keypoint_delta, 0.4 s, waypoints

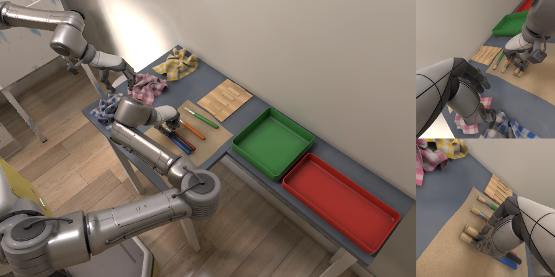R -206 939 683, 4 100 -4, 75 0 66, 9, tips 16 33 134, 17 67 135, 7 49 68, -11 47 60. L -365 815 785, 3 99 -11, -97 0 -24, 44, tips 14 -21 134, 25 -81 136, 6 -81 136, -11 -81 131. Base. Camera 968, -6 83 56, 100 7 0

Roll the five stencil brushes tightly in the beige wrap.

R500494499497500499503500505t500498500i499503501m500499505r500498505 L500501499496499499504499503t500500500i500500500m500500500r500500500 B500500500
